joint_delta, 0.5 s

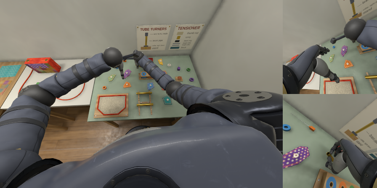R joints 35 10 -29 65 -2 -65 44, 670 -186 858, 0 0 -100, 95 -31 0, 2, tips 18 34 106, 18 57 108, 7 44 67, -10 40 59, -21 40 54. L joints 66 15 -78 104 31 -95 79, 518 -28 1036, 0 0 -100, -100 0 0, 96, tips 15 12 123, 21 -106 124, 4 -106 125, -13 -107 122, -28 -104 102. Torso joints 810. Base. Camera 108 -21 1500, 41 -14 -90, -33 -94 0

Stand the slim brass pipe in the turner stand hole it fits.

R503503503520506477493498t500504498i501496498m500501498r500501499l500501499 B500500500
